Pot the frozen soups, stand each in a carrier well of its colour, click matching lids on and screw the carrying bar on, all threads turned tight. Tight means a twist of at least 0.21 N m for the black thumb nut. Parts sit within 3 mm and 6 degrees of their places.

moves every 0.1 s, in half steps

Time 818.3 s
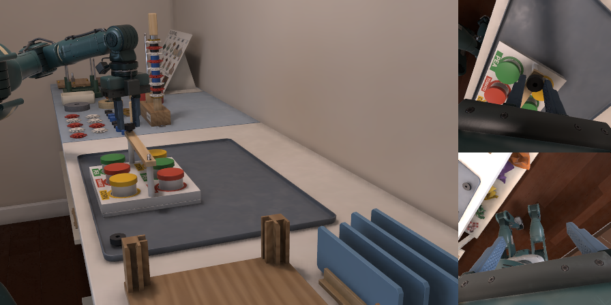C516 R395538425499600500473499404110e368511361 L436578579501600501577499564029e373539615

hold
L498500500500498500500
L498500500500518500500
L498500500500564500500e502506502
L496500499500602502500
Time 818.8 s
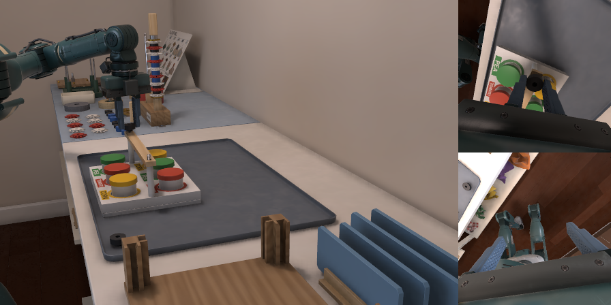C516 R395538425499600500473500404110e368511361 L436578579501600501591499540029e373539615

L496500499502618502500
Re500498500 L496500499502620502500e502506500
L496500499502620502500
L496500499500620502500
L496500499502620502500
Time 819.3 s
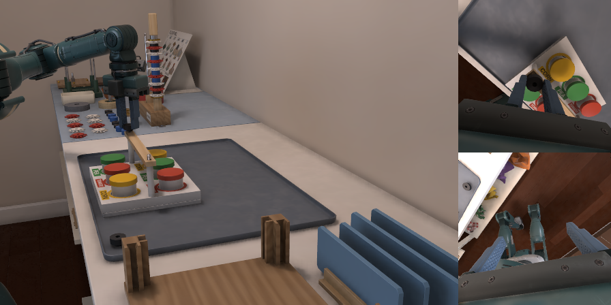C516 R395538425499600500473499404110e368510361 L436578579501600501577500436029e373540615

L496500499502620502500e502506498
L496500499501620504500
L496500499501618504500
L496500499502620502500
Re500500498 L496500499502620502500e504504501
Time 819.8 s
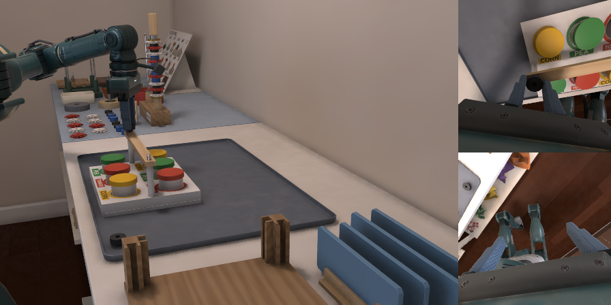C516 R395538425499600500473500404110e368511361 L436578579501600500478501402029e373540615

L496500499504620503500
L498500500504620503500
L498500500502620502500e500504500
L498500500502620500500
L498500500502618500500
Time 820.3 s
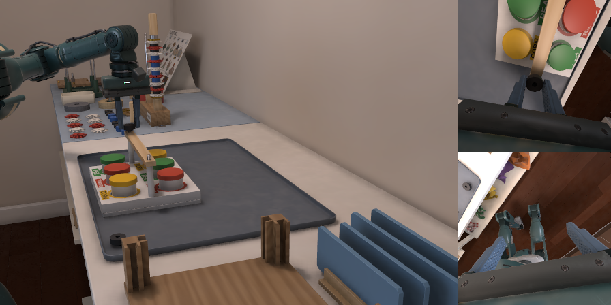C516 R395538425499600500473499404110e368511361 L436578579501600501403501476029e374541615

L498500500502620502500e500504500
L498500500500620502500
L498500500500620502500
L498500500502618502500e500504500
L498500500502618502500
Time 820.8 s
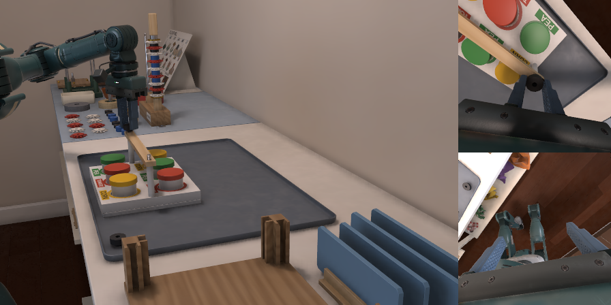C516 R395538425499600500473499404110e368510361 L436578579501600501436500577029e374541615

L498500500502616502500
L498500500502616502500e504504499
L498500500502616502500
L498500500502598502500
L498500500502554502500
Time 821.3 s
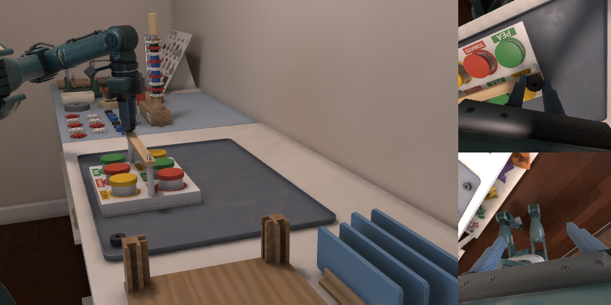C516 R395538425499600500473500404110e368511361 L436578579501600501528499596029e374542615

L498500500502516500500
hold
hold
L498500500502500500510
L498500500502500500507
